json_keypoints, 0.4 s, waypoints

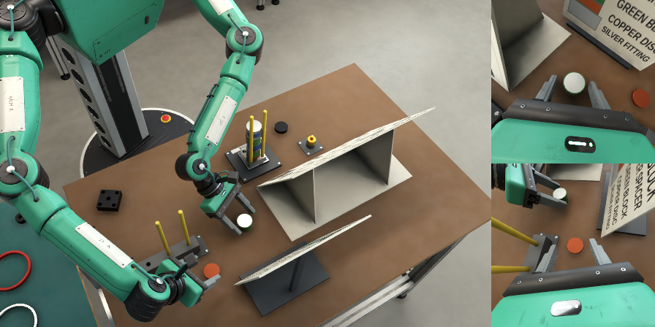R 742 -329 58, -1 71 -71, 100 1 0, 64. L 714 -152 23, 69 13 -71, 18 -98 0, 64. Camera 1061 -548 1080, -36 42 -83, 76 65 0
{"right": {"points": [742.4, -413.8, 142.8, 699.4, -329.0, 58.3, 783.6, -328.5, 57.9]}, "left": {"points": [630.4, -167.2, 107.9, 721.5, -192.9, 23.1, 706.1, -110.8, 22.8]}}

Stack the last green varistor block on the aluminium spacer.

{"right": {"points": [742.5, -413.5, 143.0, 699.5, -328.7, 58.5, 783.6, -328.3, 58.1]}, "left": {"points": [629.9, -166.6, 107.2, 717.3, -172.8, 22.4, 709.3, -130.0, 22.2]}}
